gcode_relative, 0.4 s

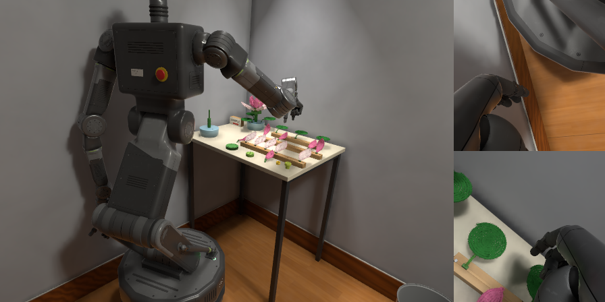R 580 -412 877, -4 6 -100, 95 -30 -6, 56, tips 15 -1 125, 15 95 125, 6 44 74, -10 40 66, -22 39 60. L -154 288 416, -67 10 -73, -74 -3 67, 96, tips 15 12 123, 21 -106 124, 4 -106 125, -13 -107 122, -28 -104 102. Base. Camera -920 -612 1256, 87 33 -36, 36 -93 3

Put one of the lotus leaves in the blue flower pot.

T1 G91 G1 X16.0 Y-58.6 Z-14.4 A-1.4 B1.0 C-5.3 S55.6
